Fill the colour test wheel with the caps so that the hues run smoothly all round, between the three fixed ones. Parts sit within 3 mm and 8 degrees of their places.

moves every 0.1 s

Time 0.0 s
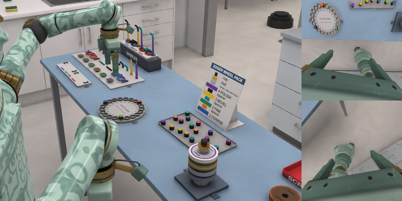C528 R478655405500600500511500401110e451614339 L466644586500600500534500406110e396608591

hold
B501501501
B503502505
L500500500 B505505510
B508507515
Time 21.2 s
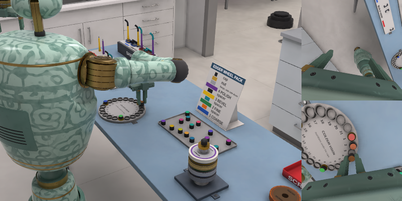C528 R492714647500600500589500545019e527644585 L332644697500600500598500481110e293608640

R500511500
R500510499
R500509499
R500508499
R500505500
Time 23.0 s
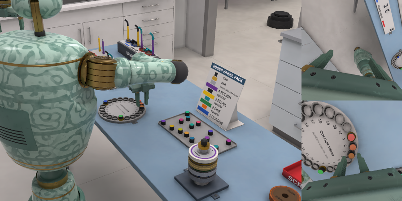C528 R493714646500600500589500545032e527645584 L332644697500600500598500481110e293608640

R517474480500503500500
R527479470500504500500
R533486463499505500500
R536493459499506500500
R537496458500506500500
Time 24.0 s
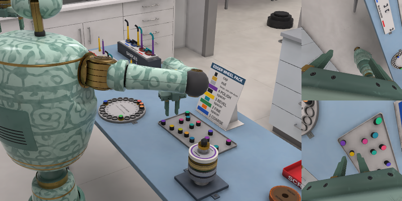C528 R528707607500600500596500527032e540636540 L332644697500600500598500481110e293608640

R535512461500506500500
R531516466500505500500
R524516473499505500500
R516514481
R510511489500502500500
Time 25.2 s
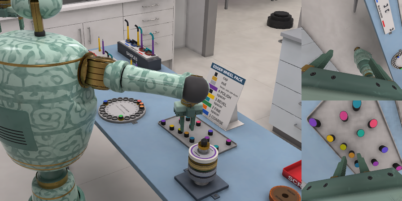C528 R542717592500600500598500519032e538634525 L332644697500600500598500481110e293608640

R500513499
R500510500
R500506500
hold
hold
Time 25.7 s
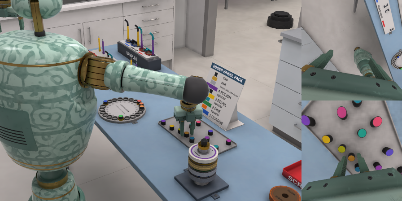C528 R542721592499600500598500519032e538636526 L332644697500600500598500481110e293608640

hold
R500499500500500500468
hold
hold
hold
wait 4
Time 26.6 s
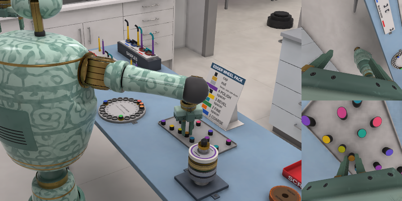C528 R542721592499600500598500519019e538636526 L332644697500600500598500481110e293608640

R499490500
R498480501
R493473506
R485472513500501500500
R475476524
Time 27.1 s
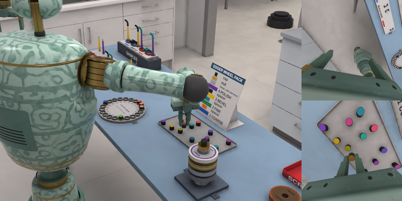C528 R537710596500600501598500518019e538634526 L332644697500600500598500481110e293608640

R467482531e505502529
R463489535499501500500e506501538
R462494536e504504542
R461498535e501507544
R461499535e498506545
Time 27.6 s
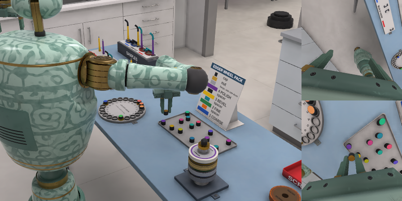C528 R518706615500600499599500517019e540636545 L332644697500600500598500481110e293608640

R462501535501501500500
R462502536
R462506536
R463509534
R467511529500501500500
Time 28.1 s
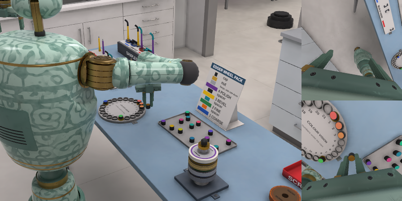C528 R498709633500600500599500516019e535639570 L332644697500600500598500481110e293608640

R473512524
R482511517
R489508510
R495504504
hold
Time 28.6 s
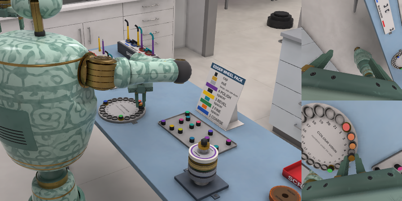C528 R491713639500600500599500515019e530643580 L332644697500600500598500481110e293608640

R500500500
hold
R500500500
R500504500
R500509500
R500511499
R499510499
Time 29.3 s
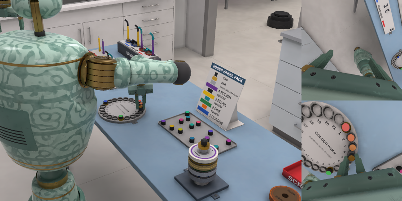C528 R491716640500600500599500515019e529645581 L332644697500600500598500481110e293608640

R499509500
R500507500
R501505499
hold
hold
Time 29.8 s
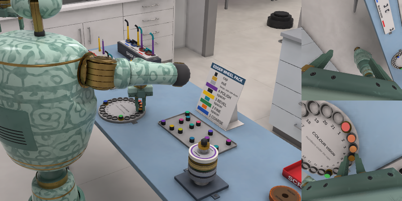C528 R491719640500600500599500515019e529646581 L332644697500600500598500481110e293608640

R500502499500501500500
hold
R500502499500500500500
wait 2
R500502499500500500513
hold
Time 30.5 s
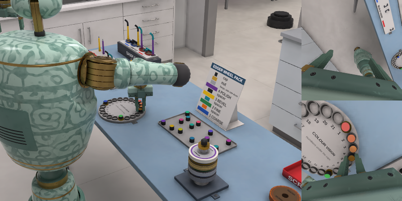C528 R491719640500600500599500515030e529647581 L332644697500600500598500481110e293608640

hold
hold
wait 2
R501489500
R502478499
R509473491
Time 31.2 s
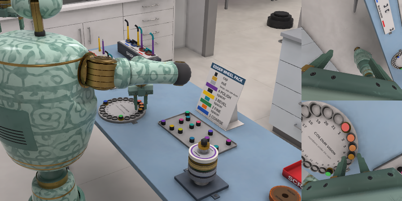C528 R491716640500600500599500515032e530644580 L332644697500600500598500481110e293608640

R517474482500499500500
R528479473500498500500
R535486466499497500500
R539493463499497500500
R540498462
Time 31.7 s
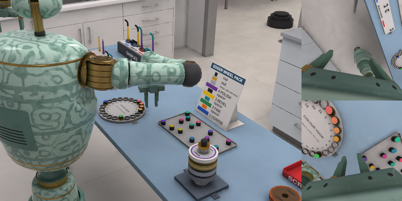C528 R506706626500600500598500519032e538638562 L332644697500600500598500481110e293608640

R540505462500498500500
R538511464500497500500
R532516469
R525518475499498500500
R517516483
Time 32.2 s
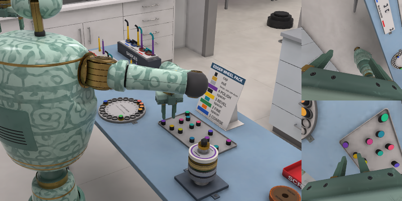C528 R524712609500600500597500522032e540638540 L332644697500600500598500481110e293608640

R510512490500499499500
R505506496
hold
R500500500
hold
hold
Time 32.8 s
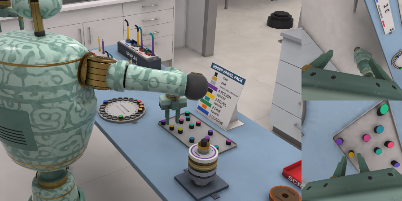C528 R527716606500600500597500523032e540638538 L332644697500600500598500481110e293608640

hold
R499505500
R499511501
R499514500
R500511500
R500506499
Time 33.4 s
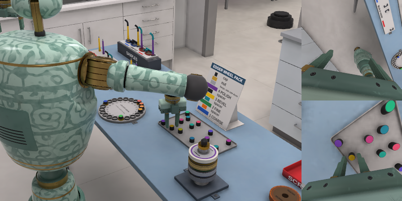C528 R526721606500600500597500523032e540640540 L332644697500600500598500481110e293608640

hold
hold
hold
R500500500500500500468
hold
hold
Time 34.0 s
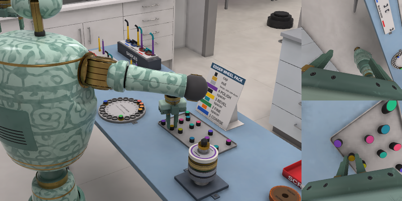C528 R526721606500600500597500523019e540640540 L332644697500600500598500481110e293608640

hold
hold
hold
R500490500
R499479501
R492472506500502500500
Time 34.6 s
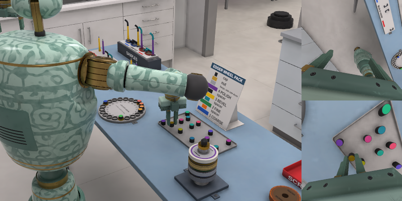C528 R526716607501600500597499523019e540639539 L332644697500600500598500481110e293608640

R483472512500505500500
R471476520499508500500
R462482526499510501500e500497535
R458489529500510500500e498498542
R457496530500510500500
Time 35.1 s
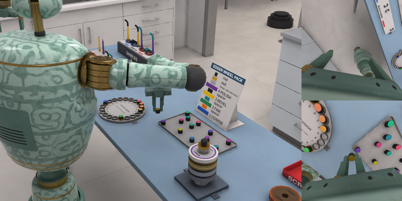C528 R509706619501600500600499508019e540637552 L332644697500600500598500481110e293608640

R456503530500510500500
R457507529501510501500
R463511525501510501500
R470513520500509500500
R480512514500507500500
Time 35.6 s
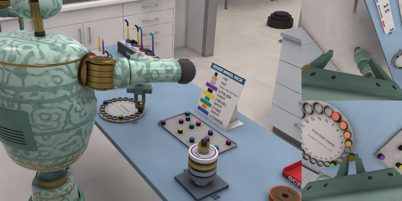C528 R489711632501600499600499491019e533641575 L332644697500600500598500481110e293608640

R488509508501505500500
R494505503
hold
hold
hold
R501505500
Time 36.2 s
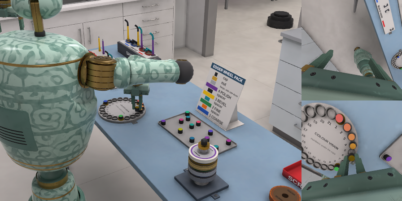C528 R487713633500600500599500487019e532642578 L332644697500600500598500481110e293608640

R501509500
R500511500
R500510500
R500510499
R500508500
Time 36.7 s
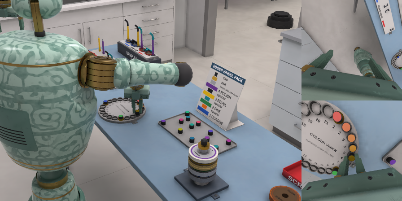C528 R487718634500600500599500487019e531645578 L332644697500600500598500481110e293608640

R500505500
hold
hold
R500501499500500500513
hold
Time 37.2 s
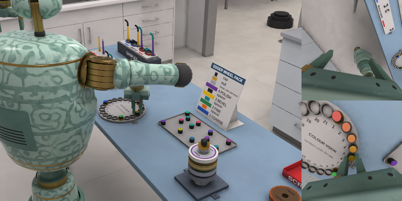C528 R487719634500600500599500487032e531646578 L332644697500600500598500481110e293608640

hold
hold
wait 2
R500490500
R502479499
R509474493500499500500
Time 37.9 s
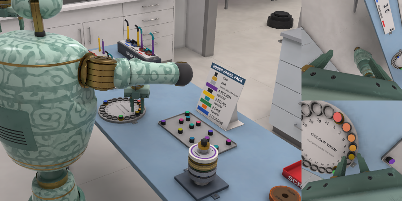C528 R488716634500600501599500487032e531644578 L332644697500600500598500481110e293608640

R519475485500497500500
R530480478500496500500
R539485473499495500500
R543491470499495500500
R543496469500495500500
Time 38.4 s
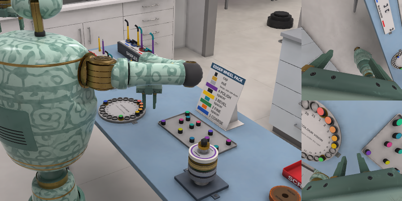C528 R504706622500600500600500495032e539637560 L332644697500600500598500481110e293608640

R542501468500495500500
R543503468500495500500
R543508469499495500500
R541513471499495500500
R535516475500495499500
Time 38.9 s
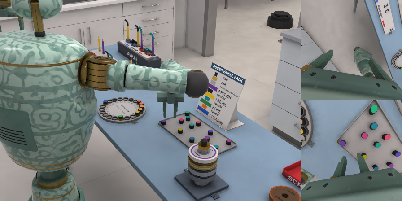C528 R526709606499600500600501504032e540636537 L332644697500600500598500481110e293608640

R528516479500495499500
R520513485500496500500
R512510491500498500500
R506505497500499499500
R501502499
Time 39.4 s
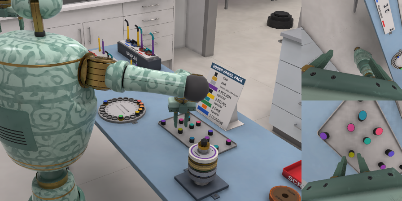C528 R536716599500600500600500510032e539636531 L332644697500600500598500481110e293608640

hold
hold
R499506500
R499512500
R500513500
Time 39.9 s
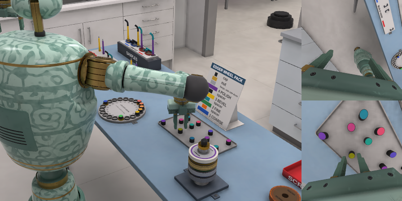C528 R535718599500600500600500510032e539637532 L332644697500600500598500481110e293608640

R500510500
R500506500
hold
R500500500
hold
R500500499500500500468
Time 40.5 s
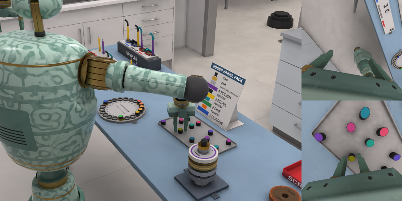C528 R535721599500600500600500510032e539638533 L332644697500600500598500481110e293608640

hold
hold
hold
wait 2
R500489500
R498479501
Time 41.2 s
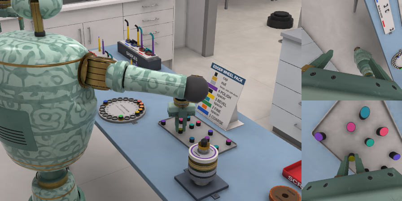C528 R535720599500600500600500510019e539637532 L332644697500600500598500481110e293608640

R490472505500503500500
R480472511500507500500
R468476518500510500500
R459483523500512501500e503499527
R454490525500513501500e502500537
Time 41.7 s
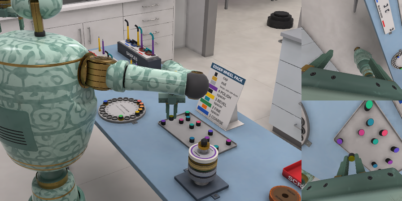C528 R523707606500600500600500497019e540636538 L332644697500600500598500481110e293608640

R452494526500513500500
R452499526500513500500
R452502526500513501500
R453506525500513501500
R454508525500513501500
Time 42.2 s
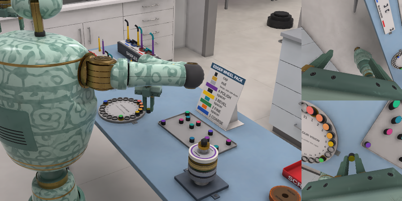C528 R498707620500600500596500474019e538638561 L332644697500600500598500481110e293608640

R459511522500513500500
R467512518501512500500
R477511512501509500500
R486508507501506501500
R494504503
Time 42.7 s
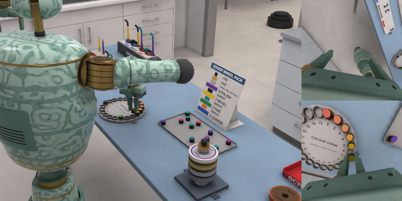C528 R483713628500600500590500456019e532642578 L332644697500600500598500481110e293608640

hold
R500500499500500500500
hold
hold
R500504500
R500509500
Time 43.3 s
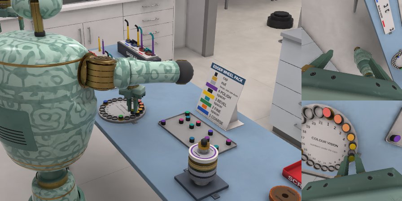C528 R482715629500600500590500456019e532643578 L332644697500600500598500481110e293608640

R500511500
R500510500
R500509500
R500508500
hold
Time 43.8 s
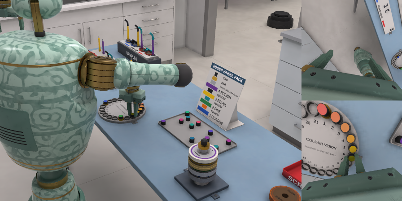C528 R482719629500600500590500456019e531646578 L332644697500600500598500481110e293608640

hold
R500501499500500500513
hold
hold
hold
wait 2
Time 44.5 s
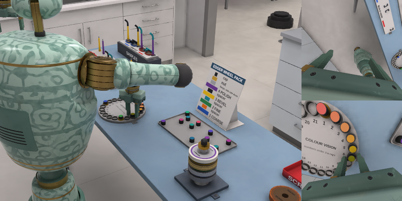C528 R482720629500600500590500456032e531646578 L332644697500600500598500481110e293608640

R500489500
R501479499
R508474493500499500500
R518475484500498500500
R529480476500497500500
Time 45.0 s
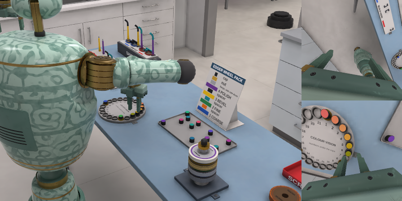C528 R486710626500600501590500457032e534640573 L332644697500600500598500481110e293608640

R536486470500497500500
R539492466499497500500
R540495466499496500500
R540498466499496500500
R541500466500496500500
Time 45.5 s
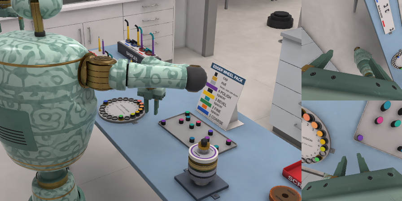C528 R506706609499600500593501463032e540636547 L332644697500600500598500481110e293608640

R541500466500496499500
R540500466500497499500
R540500466499497500500
R540500466499496500500
R541502466500496499500
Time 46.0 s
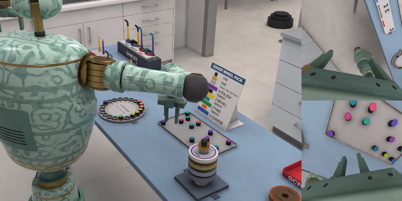C528 R527706591499600500595501469032e538632522 L332644697500600500598500481110e293608640

R540504466500496499500
R540508467500497500500
R538512468500497500500
R533516472500496500500
R527516478500496499500
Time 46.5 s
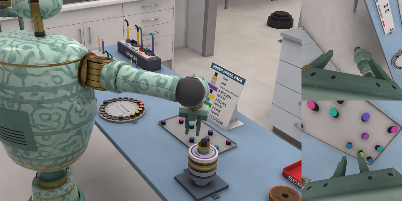C528 R547711575499600501597501475032e533628509 L332644697500600500598500481110e293608640

R518514485
R511510491499499499500
R505505495
R501502498500499500500
hold
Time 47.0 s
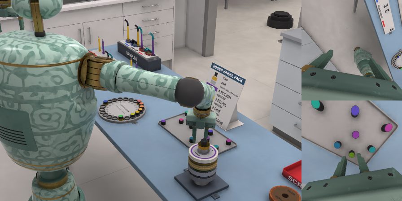C528 R553716570500600500598500478032e532628508 L332644697500600500598500481110e293608640

hold
R500505500
R501511500
R501513500
R500511500
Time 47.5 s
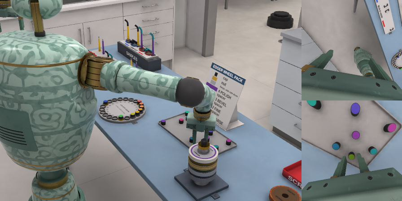C528 R553720570500600500598500479032e533629510 L332644697500600500598500481110e293608640

R499507500
hold
hold
hold
R500499500500500500468
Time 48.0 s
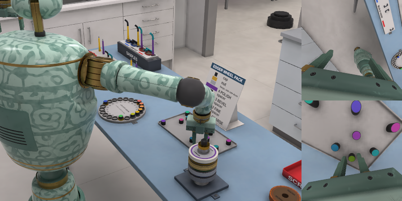C528 R553722570500600500598500478030e533630511 L332644697500600500598500481110e293608640

hold
hold
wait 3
R500490499
R499479500500501500500
R491472506500503500500
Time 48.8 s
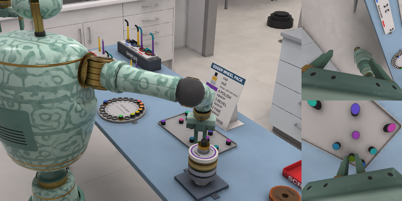C528 R553717570500600500598500478019e533629509 L333644697500600500598500481110e293608640

R481472513500506500500
R470476521500509500500
R462482527500511500500
R457489531500512501500
R456495532500512501500
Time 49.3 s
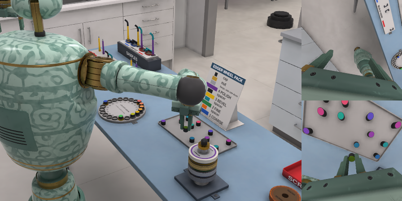C528 R537706582501600500593500462019e534629512 L332644697500600500598500481110e293608640

R456498532500512501500
R456500531500513500500e512510538
R456500531500513500500e510509544
R456499532500512500500e509508546
R455500531500512501500e505509551
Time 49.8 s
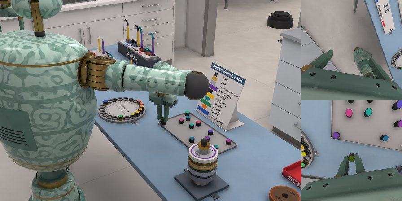C528 R514706598501600500582499443019e540634533 L332644697500600500598500481110e293608640

R456500532501513501500
R456501531501513500500
R455502531500512500500
R456505531500512501500
R458508531501513501500
